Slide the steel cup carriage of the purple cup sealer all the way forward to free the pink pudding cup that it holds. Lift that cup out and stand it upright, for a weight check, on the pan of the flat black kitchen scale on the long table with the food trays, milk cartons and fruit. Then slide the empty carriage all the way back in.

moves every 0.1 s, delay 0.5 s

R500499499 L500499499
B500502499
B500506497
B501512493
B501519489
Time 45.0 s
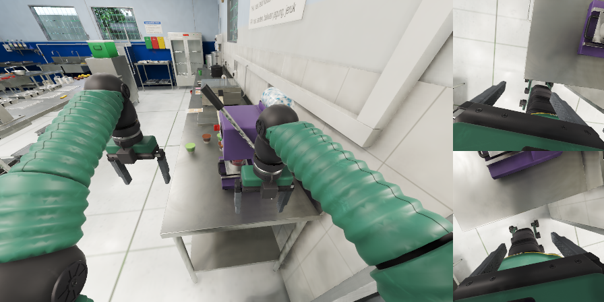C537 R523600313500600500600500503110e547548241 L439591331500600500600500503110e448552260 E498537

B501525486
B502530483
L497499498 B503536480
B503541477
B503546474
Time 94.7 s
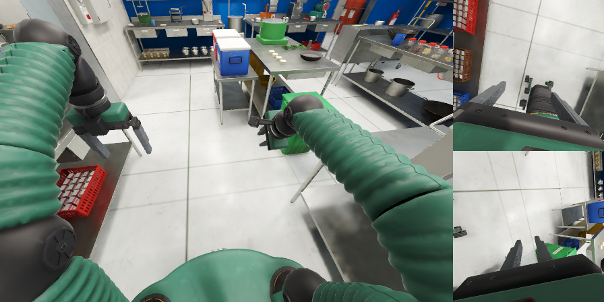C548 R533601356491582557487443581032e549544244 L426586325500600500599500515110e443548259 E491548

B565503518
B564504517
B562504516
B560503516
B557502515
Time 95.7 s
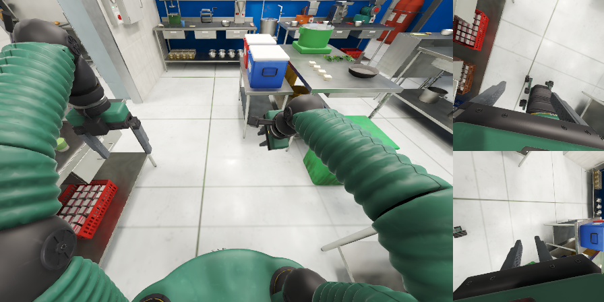C548 R534601355492582557487443581032e550544242 L427587325500600500599500515110e444548258 E491548

B539502510
B536501509
B532501509
B528501508
B524501506
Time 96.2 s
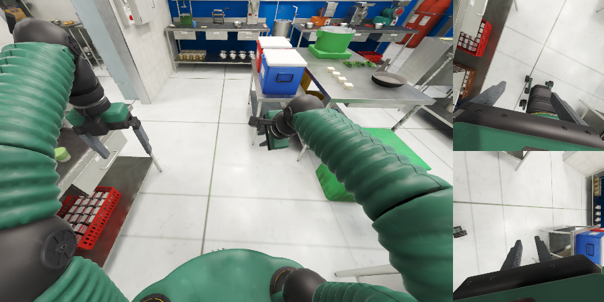C548 R534601355492582557487443581032e550544241 L427587325500600499599500515110e444548257 E491548

B520501505
B516501504
B512500503
B508500502
hold
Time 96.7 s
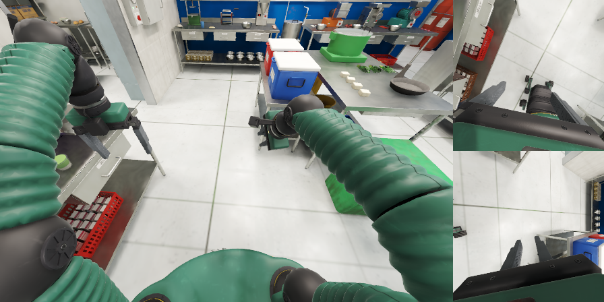C548 R534601355492582557487443581032e550544240 L427587325500600499599500515110e444548256 E491548

B502500503
B506498508
B513495515
B519493523
B525492531
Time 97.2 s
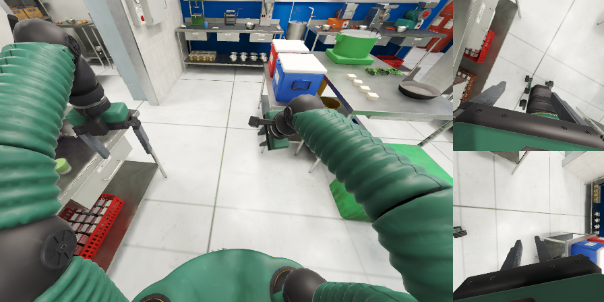C548 R534601355492582557487443581032e550544239 L427587325500600499599500515110e445548255 E491548

B531490537
B537489544
B542487551
B547486557
B551485562
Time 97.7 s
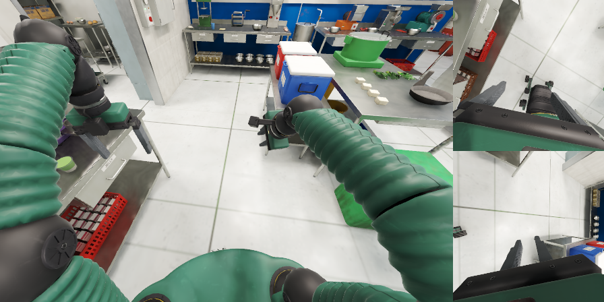C548 R534601356492582557487443581032e551544242 L427587325500600500599500515110e445548257 E491548

B555484566
B558483570
B561483574
B564483577
B566482579
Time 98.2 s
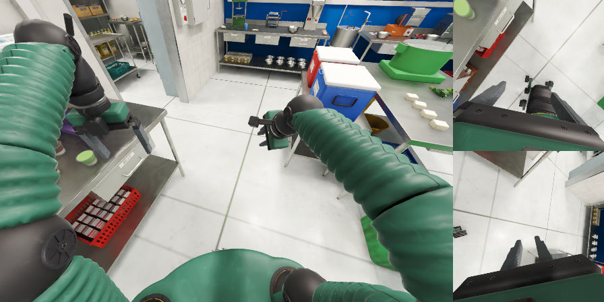C548 R534601356491582557487443581032e550544244 L426587325500600500599500515110e444548257 E491548

B567481580
B567481581
B567482581
B566482580
B565482578
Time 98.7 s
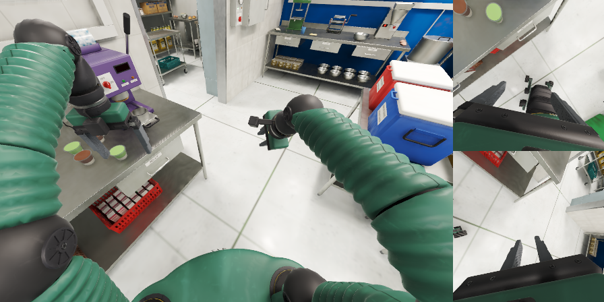C548 R533601356491582557487443581032e550544245 L426586325500600500599500515110e443548258 E491548

B563482575
B560483572
B557484569
B554485565
R498498498 B550485560
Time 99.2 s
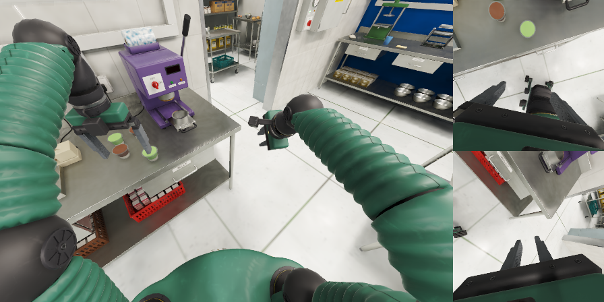C548 R533601356491582557487443581032e550544244 L426587325500600500599500515110e443548257 E491548

B545486554
B539488548
B534490542
B529491535
B523492528
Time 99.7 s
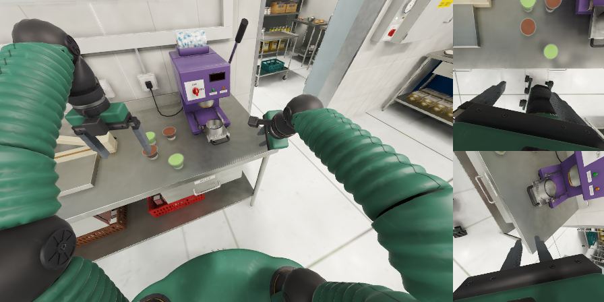C548 R533601355491582557487443581032e550544243 L426587325500600500599500515110e444548256 E491548

B516494521
B510497513
B505499505
hold
hold
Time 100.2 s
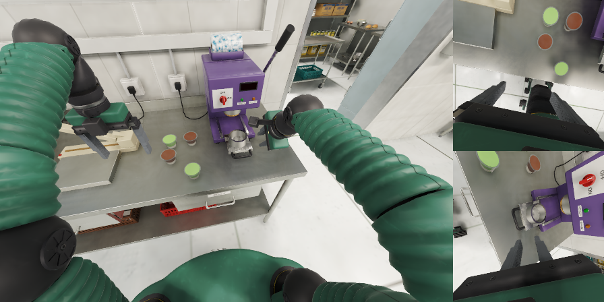C548 R533601355492582557487443581032e550544240 L426587325500600500599500515110e444548255 E491548

hold
hold
R498509498
R496521496
R493533494
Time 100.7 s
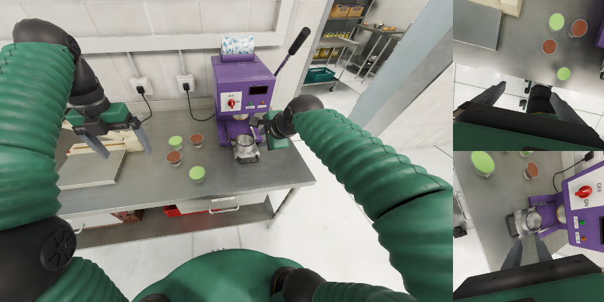C548 R534601355491582557487443581032e550544239 L427587325500600500599500515110e445548255 E491548

R492541493
R492543492500501500500
R492541493
R493532494
R496521495
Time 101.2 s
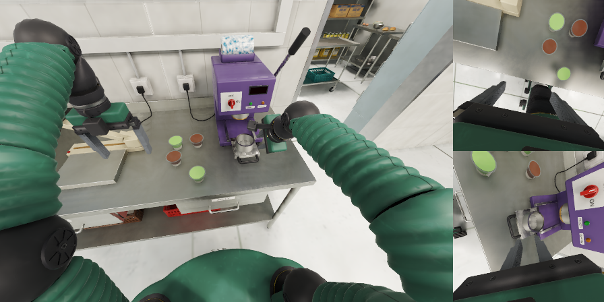C548 R532607355492582557487443581032e550544239 L426587325500600500599500515110e445548255 E491548

R498510496
hold
hold
hold
R500506505
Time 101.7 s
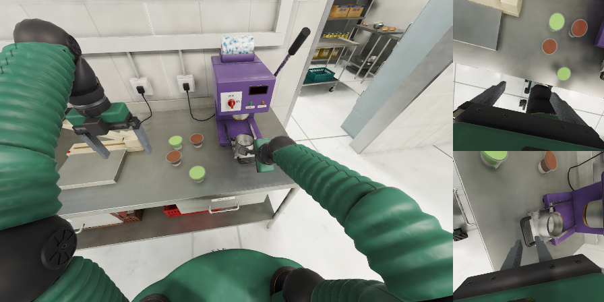C548 R528628352492582557488443581032e549544242 L426587325500600500599500515110e445548255 E491548

R499515511
R498520514
R498521514500500501500
R498519512
R498515510
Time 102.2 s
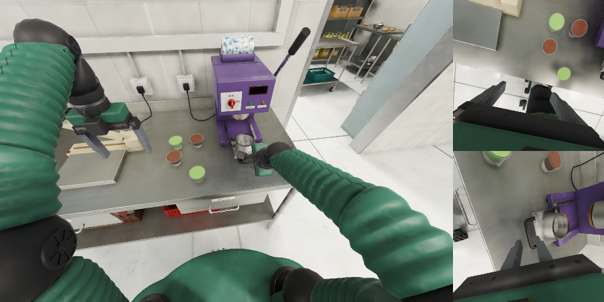C548 R528631352492582557488443581032e549544244 L426587325500600500599500515110e445548256 E491548

R499507505
R500501501
hold
R500498499500500500468
hold
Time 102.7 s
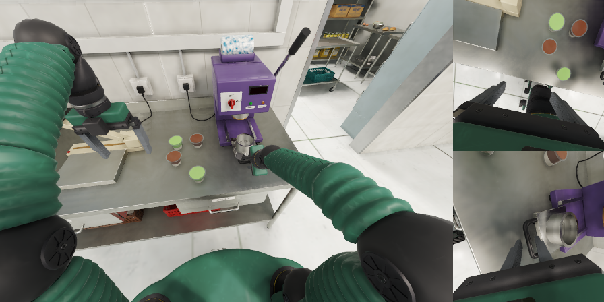C548 R527642359491582556488443581032e546544256 L426587325500600500599500515110e445548255 E491548

hold
hold
hold
hold
R500499500
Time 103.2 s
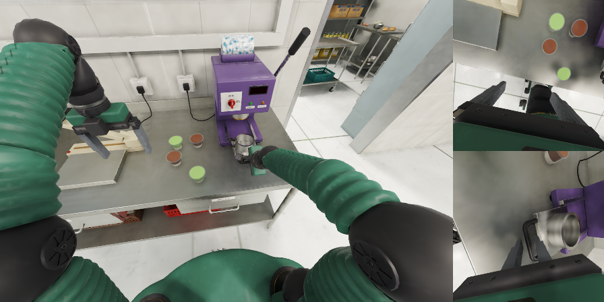C548 R527642360491582556488443581015e545544256 L427587325500600500599500515110e445548255 E491548

R499499510
R497499522
R495499534
R494499541
R494499542
R494499542
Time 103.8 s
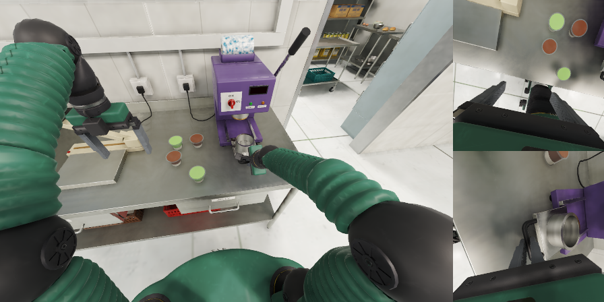C548 R526642362491582556488443581012e545545259 L426587325500600500599500515110e445548256 E491548

R495499540
R495499536
R496499527
R498499519
R498499514
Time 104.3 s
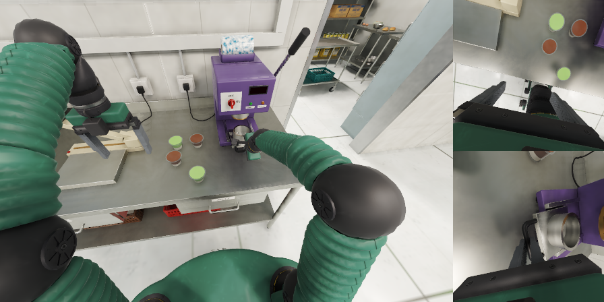C548 R523642382491583555487444582012e542550276 L426587325500600500599500515110e445548255 E491548

R499499512
R499499507
R500499502
hold
hold
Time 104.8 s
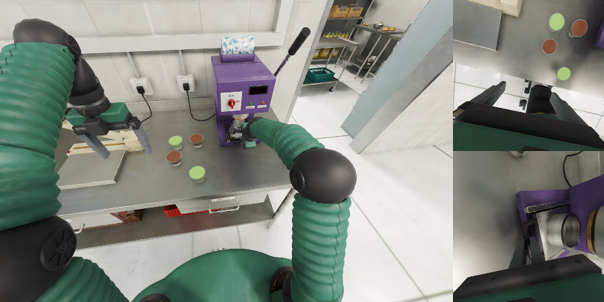C548 R521642396491582556487443582012e540556287 L427587325500600500599500515110e445548255 E491548

R500499501501501500519
hold
hold
hold
R501493495
R502485490
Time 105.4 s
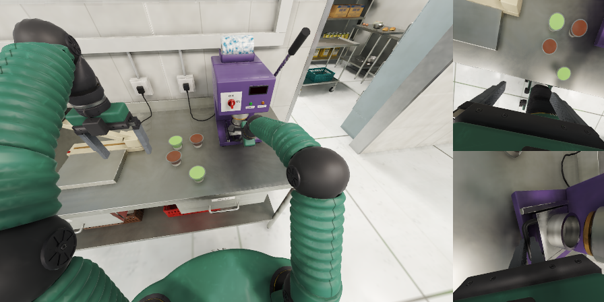C548 R521642398491582556488443581014e540556288 L426587325500600500599500515110e445548255 E491548

R503477482500501500539
R504470474
R505467467500500500500
R506469462
R506473460
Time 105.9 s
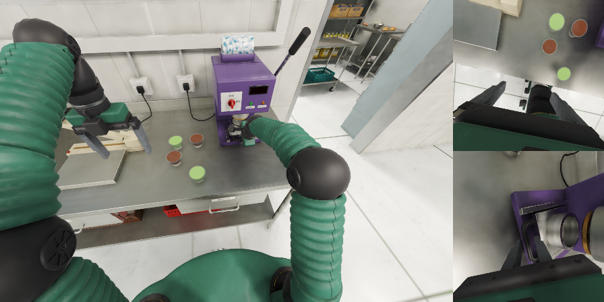C548 R521640396492582557488443581031e540555285 L427587325500600500599500515110e445548255 E491548

R505476461
R504480466
R504486475
R503492485
R501496493
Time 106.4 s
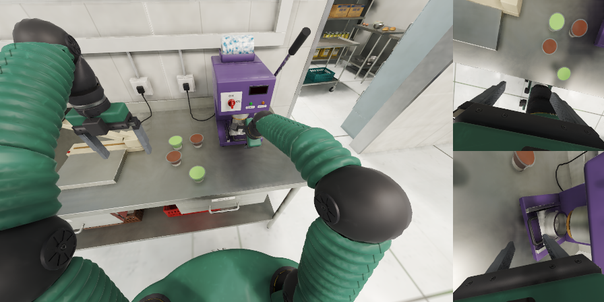C548 R524625379492582557489442581070e544546266 L427587325500600499599500515110e445548255 E491548

hold
hold
hold
hold
hold
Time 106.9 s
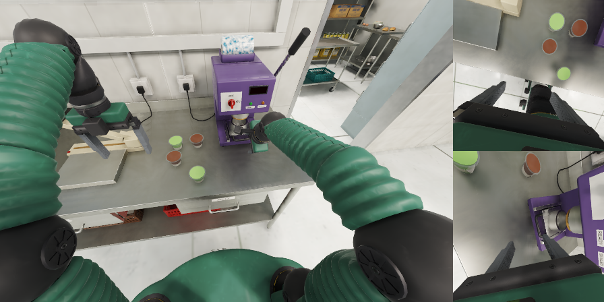C548 R525619368492582557489442581070e546544255 L426587325500600500599500515110e445548255 E491548

hold
hold
hold
hold
hold
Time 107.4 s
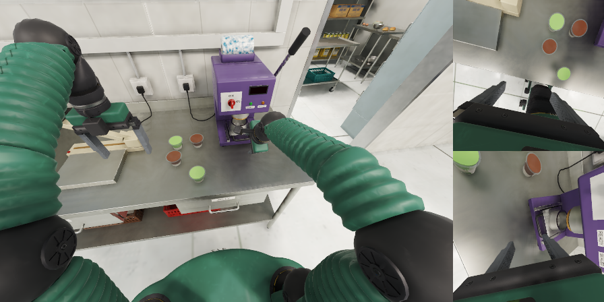C548 R525619368492582557489443581070e546544255 L427587325500600500599500515110e445548255 E491548

hold
hold
hold
hold
hold
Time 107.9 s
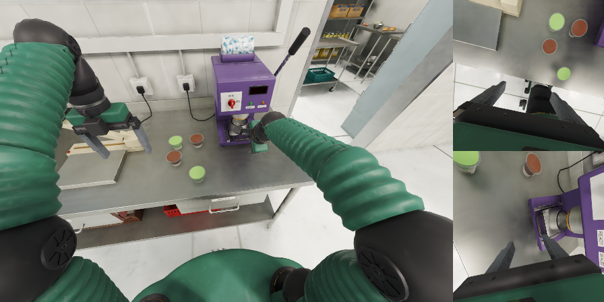C548 R525619368492582557489443581070e546544255 L427587325500600500599500515110e445548255 E491548

done
